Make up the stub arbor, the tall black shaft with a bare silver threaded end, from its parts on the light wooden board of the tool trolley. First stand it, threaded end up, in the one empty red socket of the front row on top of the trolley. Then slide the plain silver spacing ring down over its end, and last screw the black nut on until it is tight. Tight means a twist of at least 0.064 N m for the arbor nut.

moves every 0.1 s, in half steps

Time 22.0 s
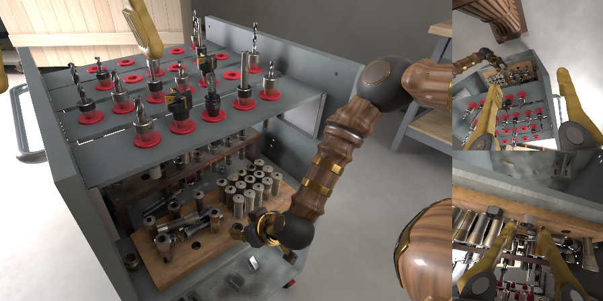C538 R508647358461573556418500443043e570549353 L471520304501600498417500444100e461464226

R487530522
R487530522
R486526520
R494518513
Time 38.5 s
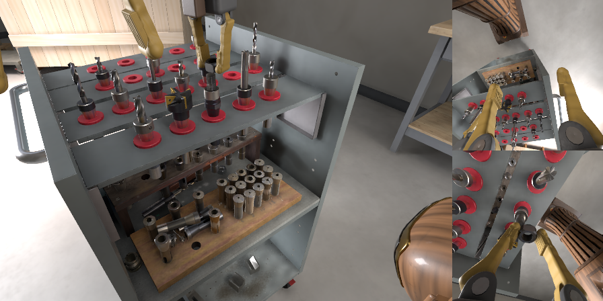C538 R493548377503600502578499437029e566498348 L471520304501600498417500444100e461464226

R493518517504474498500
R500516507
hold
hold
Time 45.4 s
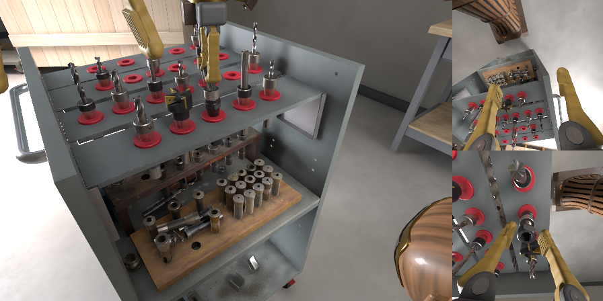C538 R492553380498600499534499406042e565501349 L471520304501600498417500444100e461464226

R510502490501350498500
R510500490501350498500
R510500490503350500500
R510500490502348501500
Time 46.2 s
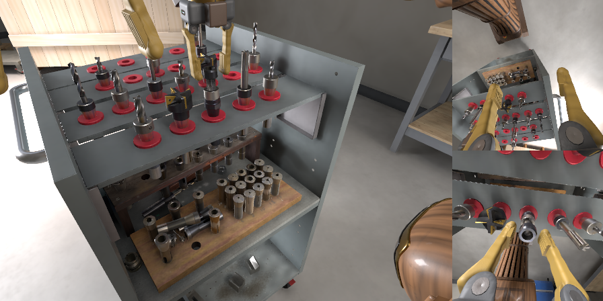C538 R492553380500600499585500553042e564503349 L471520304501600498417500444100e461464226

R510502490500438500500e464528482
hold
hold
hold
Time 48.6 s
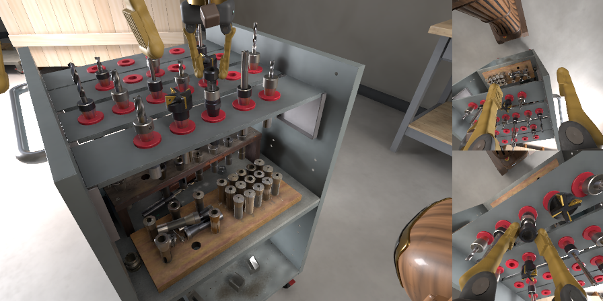C538 R492553381500600500404500529030e564498346 L471520304501600498417500444100e461464226

R508502486500648500500e463536486
R508502486500648500500e460536487
R506502487500648500500e462534485
R506502487500642500500e462534485
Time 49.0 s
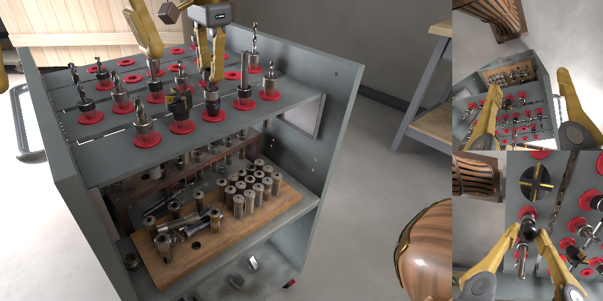C538 R492554381500600500452500588030e563498346 L471520304501600498417500444100e461464226

R506502487500600500500
R508500489500552500500
hold
R508500489
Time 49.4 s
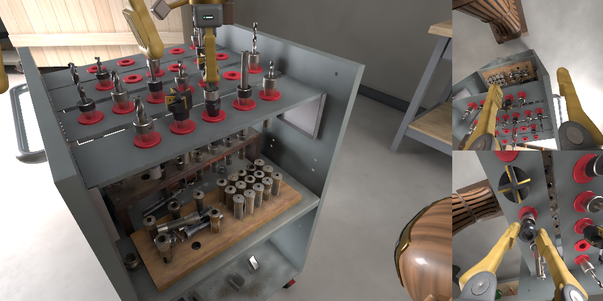C538 R492554381500600500495500600030e563497345 L471520304501600498417500444100e461464226

hold
R508500489500490500512
R508500489500448500500
R508502489500400500500
R510504490500366500500
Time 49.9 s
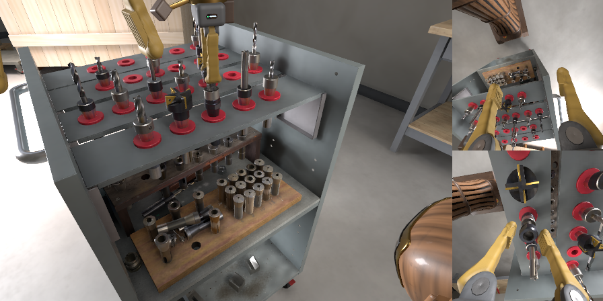C538 R492553380500600500470500596042e563497345 L471520304501600498417500444100e461464226

R511504491500354500500
R510502490500350500500
R510502490500350500500e467548494
R510502490500350500500e465550494
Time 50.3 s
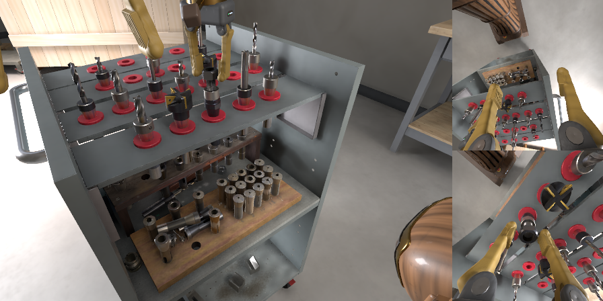C538 R492553380500600500407500538042e563498346 L471520304501600498417500444100e461464226

R511504491500350500500e467546494
R511502491500350500500e465542490
R510502490501350498500e466540486
R508502489501350498500e463542486
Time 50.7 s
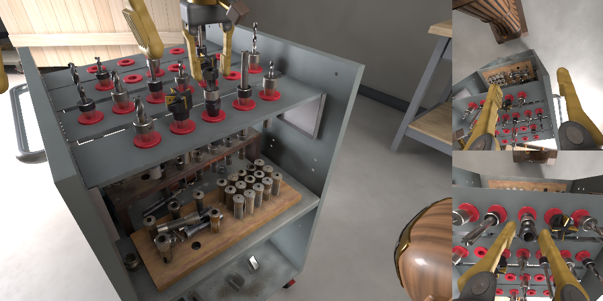C538 R492553381500600500412500452042e564500347 L471520304501600498417500444100e461464226

R508502489500348500500e465540487
R510502490500348500500e465538487
R510502490500350500500e466536486
R510502490500350500500e464538484
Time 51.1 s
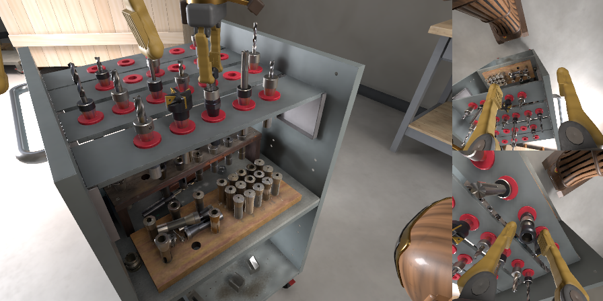C538 R492553381500600500483500401042e564501348 L471520304501600498417500444100e461464226

R510502490500350500500
R510502490500350500500
R510502490500350500500
R510500490500350500500
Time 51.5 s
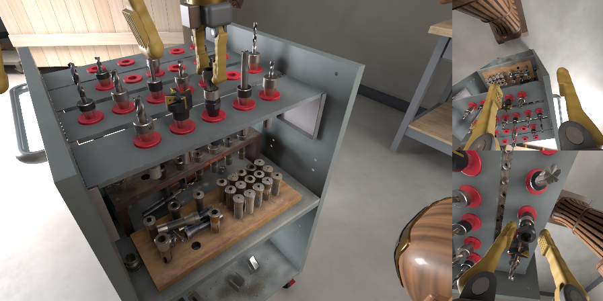C538 R492554380501600499567499425042e564502348 L471520304501600498417500444100e461464226

R510500490500350500500
R509500491500350500500e466536483
R509500491499350502500e464538484
R510502490499350502500e465536487
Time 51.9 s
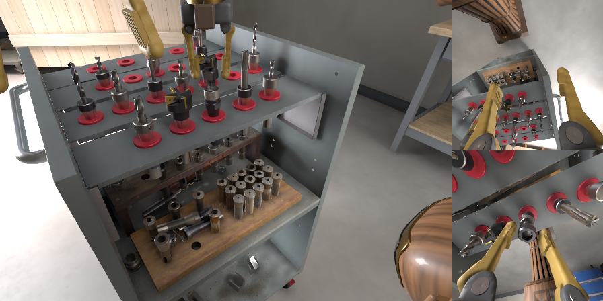C538 R492553380500600500600500505042e564503348 L471520304501600498417500444100e461464226

R510504490500358500478e467532484
R510502490502398501500
hold
R510502490500482500500
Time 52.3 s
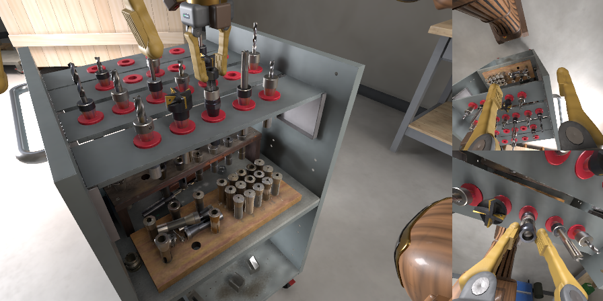C538 R492554380500600500576500565030e564504349 L471520304501600498417500444100e461464226

R509500491500504500500
R509500491500550500500
R509500491500598500500
R510502490501634498500
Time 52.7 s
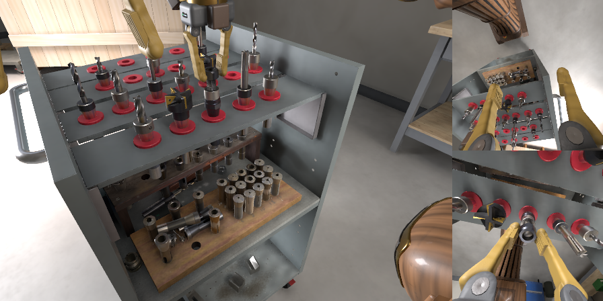C538 R492554380500600499589500546029e564504349 L471520304501600498417500444100e461464226

R510502490501646498500e463524479
R510502490501648498500e462528481
R511502488501648498500
R511502488501648498500
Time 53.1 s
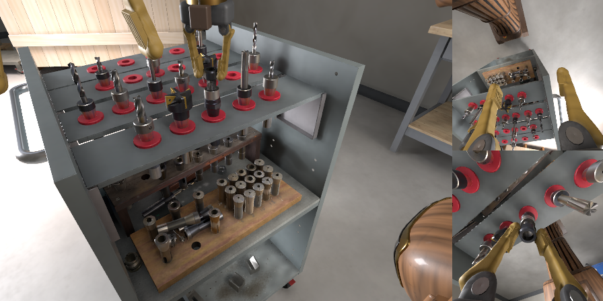C538 R492554381500600499592500460029e564503349 L471520304501600498417500444100e461464226

R511502488501648498500
R511502488500648497500
R512502486500648497500e461528479
R510502485500648497500e462530481
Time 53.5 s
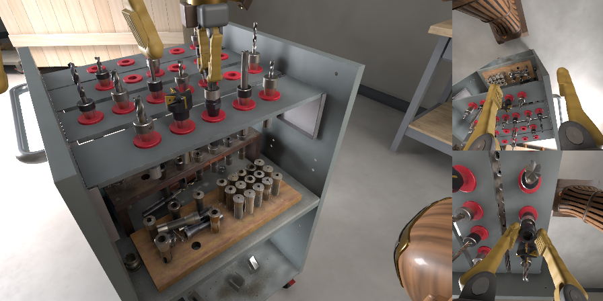C538 R492554381500600500526500403029e564501348 L471520304501600498417500444100e461464226

R510502485501648498500e463530483
R510502485501648498500e462526481
R510502485500648500500e463526483
R509502484498648499500e463528479
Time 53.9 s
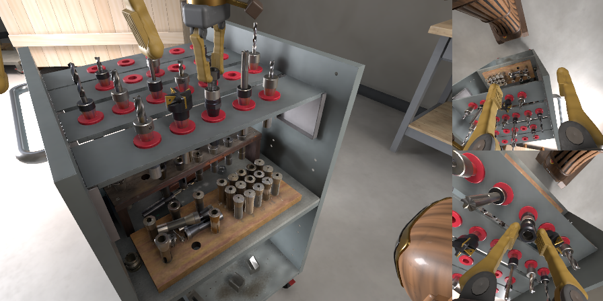C538 R492554381500600500441500419029e564501348 L471520304501600498417500444100e461464226

R509502484498648499500e463530479
R509502484500648500500
R508502486500648500500
R508502486500648500500
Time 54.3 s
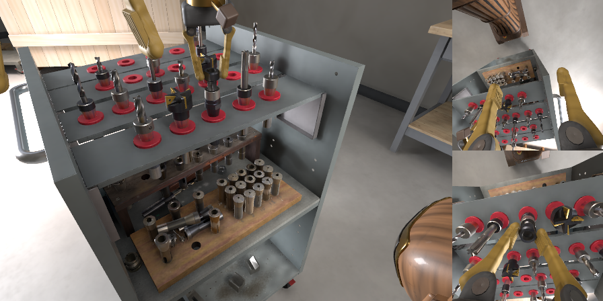C538 R492554381501600500400501495029e564499347 L471520304501600498417500444100e461464226

R508502489500650500500
R508502489500650500500e466532483
R508502489500648500500e466534486
R508502489500648500500e468534487
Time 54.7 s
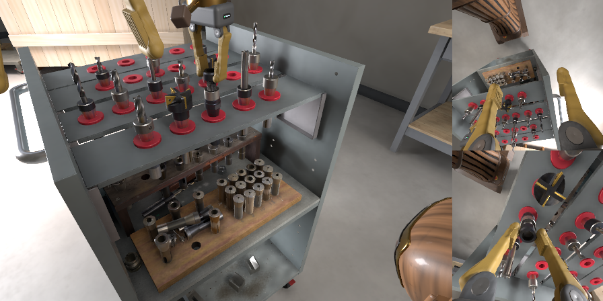C538 R492554381500600499434501575029e563498346 L471520304501600498417500444100e461464226

R508502489501640498500e467536484
R508502489501600498500e466536486
R508502489501552498500e466538486
hold
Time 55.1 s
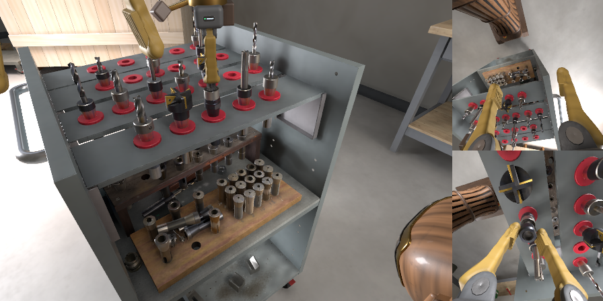C538 R492554381500600500494501600029e563498346 L471520304501600498417500444100e461464226

hold
hold
R508500489500448500513
R508500489500398500500
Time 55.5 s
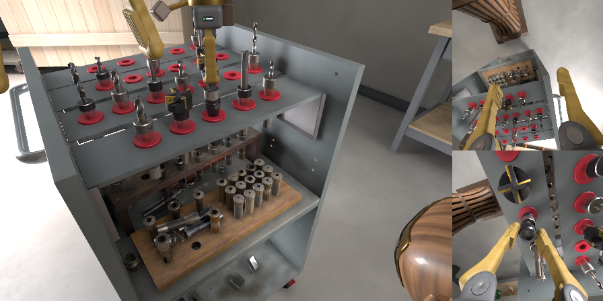C538 R492554381500600500490500599032e563498346 L471520304501600498417500444100e461464226

R510502490500360500500
R511504491500352500500
R511504491500350500500
R510502490500350500500e470548494
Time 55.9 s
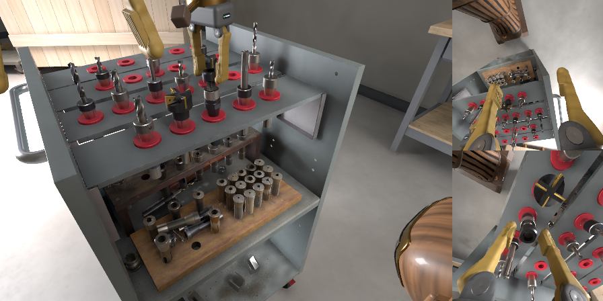C538 R492554381500600500418500558042e563498346 L471520304501600498417500444100e461464226

R510502490500350500500
R513502489500350500500
R511504491500350500500
R510502490500350500500
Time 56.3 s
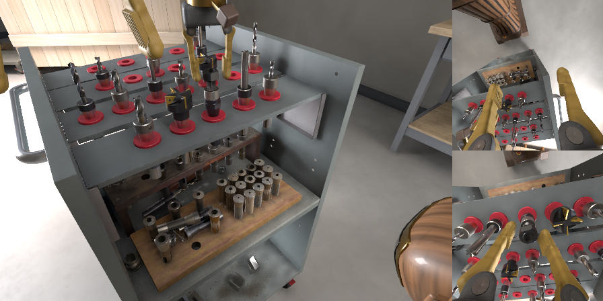C538 R492554381500600499404500472042e564500347 L471520304501600498417500444100e461464226

R508502489500350500500
R508502489500348500500e466542486
R510502490502348501500e469542492
R510502490500350500500
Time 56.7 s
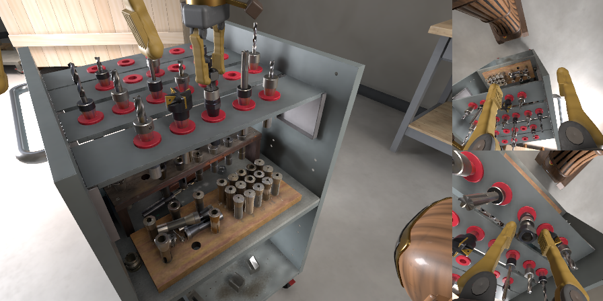C538 R492554380500600499462499407042e564501348 L471520304501600498417500444100e461464226

R510502490500350500500
R510502490500350500500
R510500490502350501500
R510500490502350501500
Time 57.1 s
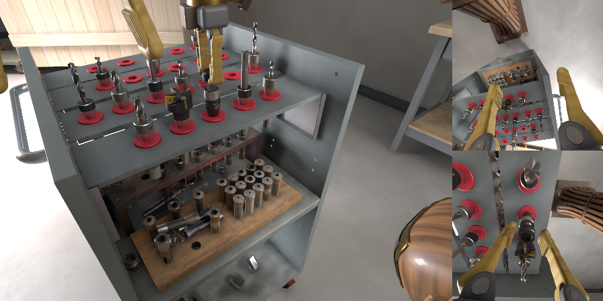C538 R492554380500600499548499412042e564502348 L471520304501600498417500444100e461464226

R510500490502350501500e466538488
R509502491500350500500e463540486
R509502491500350500500e463540486
R509502491500350500500
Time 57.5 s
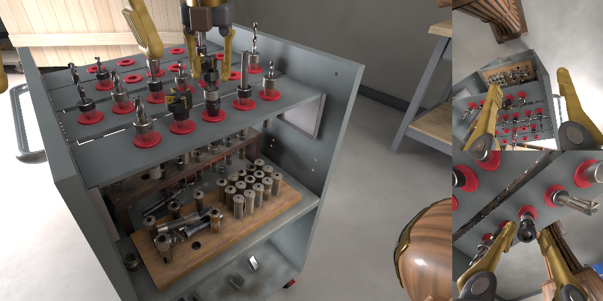C538 R492554380500600500599500483042e564503349 L471520304501600498417500444100e461464226

R510502490500350500500
R510500490500358500478
R509500491500398500500
hold
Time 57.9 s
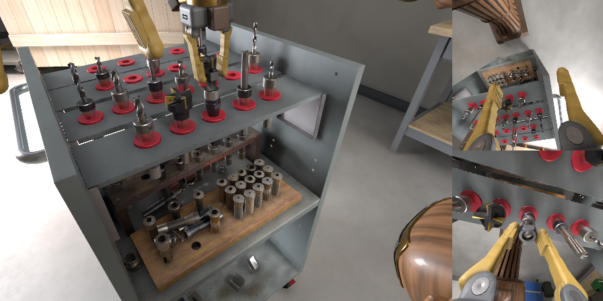C538 R492554380500600500579500561030e564504349 L471520304501600498417500444100e461464226

hold
R510502490500504500500
R510502490500548500500
R510502490502598501500e466526486
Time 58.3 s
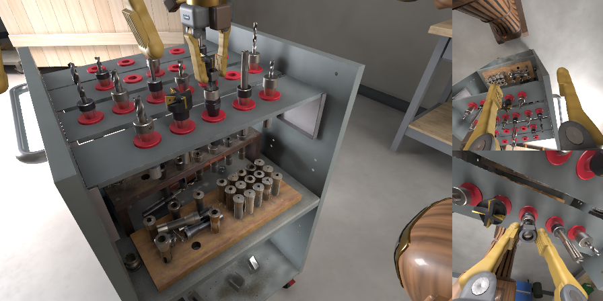C538 R492554380500600499579500561029e564504349 L471520304501600498417500444100e461464226

R510502490501634498500e465526480
R510502490501646498500e462528481
R510502490500648500500
R510502490501648498500
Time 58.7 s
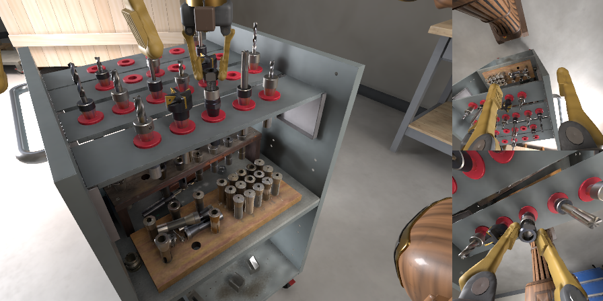C538 R492554381500600499598500482029e564504349 L471520304501600498417500444100e461464226

R511502488501648498500
R511502488501648498500
R511502488501648498500e464526482
R511502488500648497500e462530478
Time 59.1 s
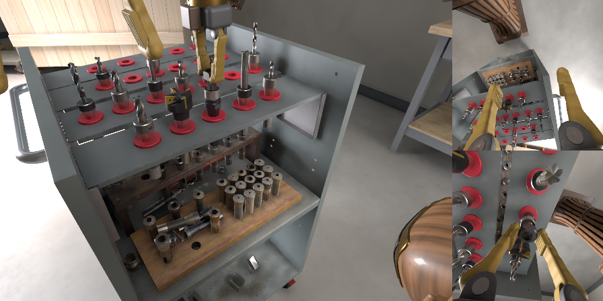C538 R492554381499600500547500412029e565502348 L471520304501600498417500444100e461464226

R509502487498648499500e460532481
R510502485498648499500e462526481
R510502485500648500500e463526483
R510502485500648500500e463526483
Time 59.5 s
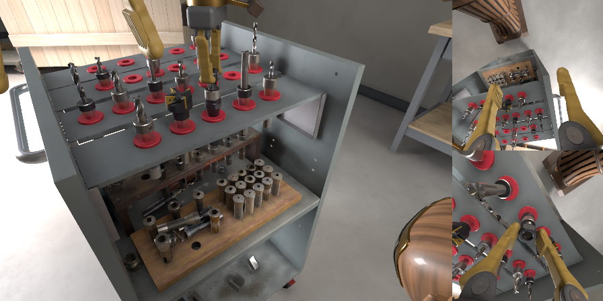C538 R492554381500600500461500408029e564501348 L471520304501600498417500444100e461464226

R509502484498648499500e462528481
R508502486498648499500e461528479
R508502486500648500500e461528482
R506502487500650500500
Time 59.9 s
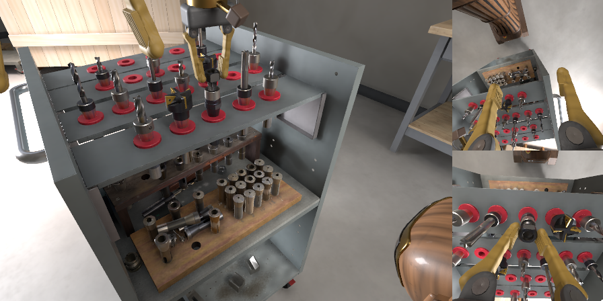C538 R492555381501600500404500473029e564500347 L471520304501600498417499444100e461464226

R506502487500650500500
R508502489500650500500
R508502489502648501500
R508502489502648501500e465528487
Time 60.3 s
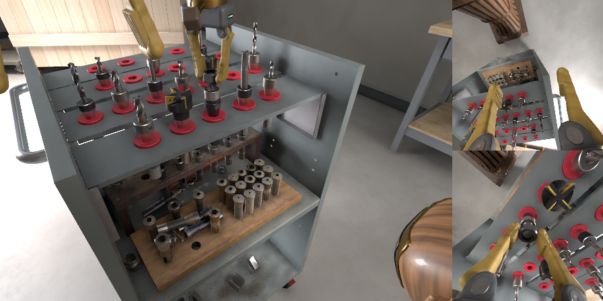C538 R492555381500600500419500559029e563498346 L471520304501600498417500444100e461464226

R508502489500650500500e465534487
R508502489500642500500e462536488
R508502489500600500500e462536488
Re464536489
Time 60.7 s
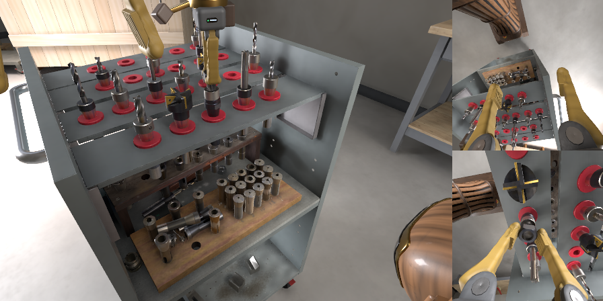C538 R492555381500600500488500599029e563497346 L471520304501600498417500444100e461464226

hold
R510502490500502500500
hold
hold
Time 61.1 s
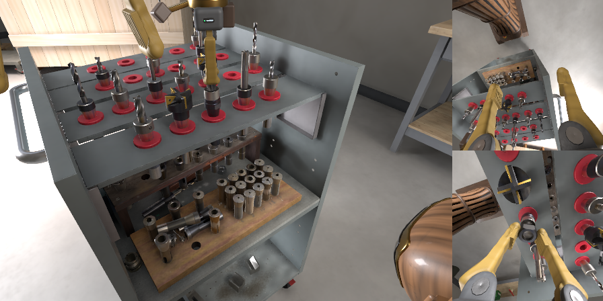C538 R492555381500600500495500600029e564497346 L471520304501600498417500444100e461464226

R508502489500450500513
R508502489500400500500
R509500491500362500500
R510500493501352498500
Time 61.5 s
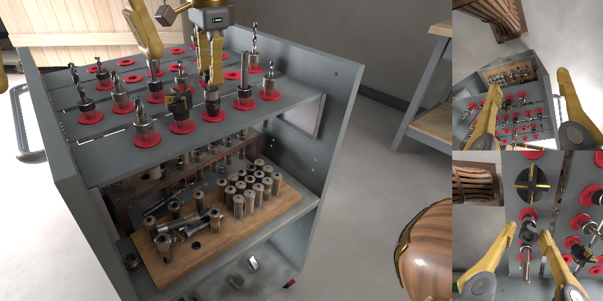C538 R492555380500600500451500587042e564497346 L471520304501600498417500444100e461464226

R510502493501350498500e465550494
R510502490501350498500e465552497
R511504491500350500500
R510502493498350499500
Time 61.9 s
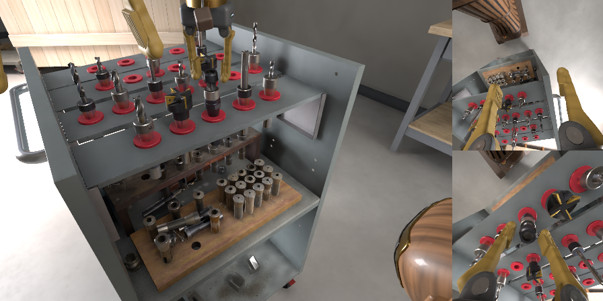C538 R492554380500600500401500517042e564500347 L471520304501600498417500444100e461464226

R510504490500348500500
R508502489500348500500
R508502489500350500500
R509500491500350500500
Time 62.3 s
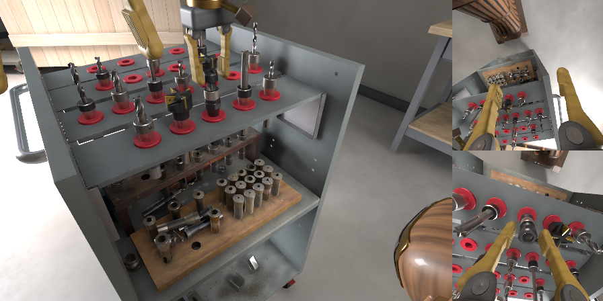C538 R492555380500600499426500433042e564500348 L471520304501600498417500444100e461464226

R509500491500350500500e463542486
R510500490500350500500e466542488
R510502490500350500500e468540487
R510504490500350500500e469538485
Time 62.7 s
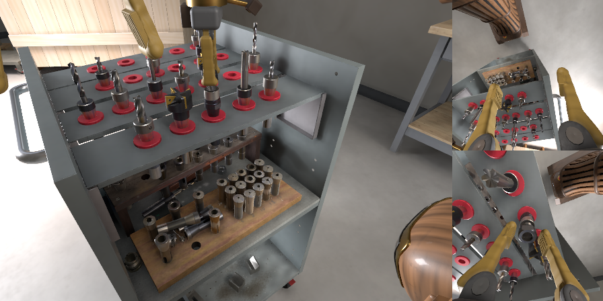C538 R492555381500600499505499400042e564502348 L471520304501600498417500444100e461464226

R510502490502350501500
R510500490502350501500
R509500491500350500500
R509500491500350500500
